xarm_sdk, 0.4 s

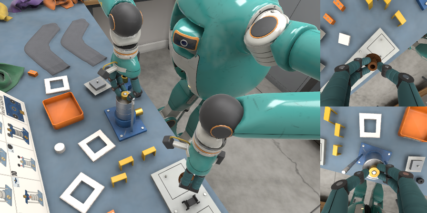R 387 101 140, 0 0 -100, 39 -92 0, 17, tips 0 -18 145, 12 15 146, -12 16 146. L 336 398 123, 0 0 -100, -70 -71 0, 11, tips 0 15 145, 12 -14 146, -12 -14 145. Base. Camera 560 542 629, -38 -55 -75, -88 45 12
right.set_servo_cartesian([386.8, 101.5, 140.4, 179.9, 0.0, 23.3])
right.set_gripper_position(114)
right.move_thumb(0.0, -18.2, 145.1)
right.move_index(11.5, 15.3, 145.9)
right.move_middle(-11.5, 16.2, 146.2)
left.set_servo_cartesian([335.6, 397.7, 122.6, 179.8, 0.1, -44.6])
left.set_gripper_position(77)
left.move_thumb(0.0, 14.6, 144.8)
left.move_index(11.5, -14.2, 145.8)
left.move_middle(-11.5, -13.6, 145.5)
base.move(0.0, 0.0, 0.0)

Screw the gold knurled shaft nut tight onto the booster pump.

right.set_servo_cartesian([385.6, 101.1, 140.6, 180.0, 0.0, 63.4])
right.set_gripper_position(159)
right.move_thumb(0.0, -20.3, 145.1)
right.move_index(11.5, 19.4, 146.1)
right.move_middle(-11.5, 20.1, 146.3)
left.set_servo_cartesian([335.4, 397.7, 122.1, 179.8, 0.1, -44.6])
left.set_gripper_position(0)
left.move_thumb(0.0, -1.2, 137.8)
left.move_index(11.5, -1.2, 140.8)
left.move_middle(-11.5, -0.6, 140.5)
base.move(-0.1, 0.2, 0.0)
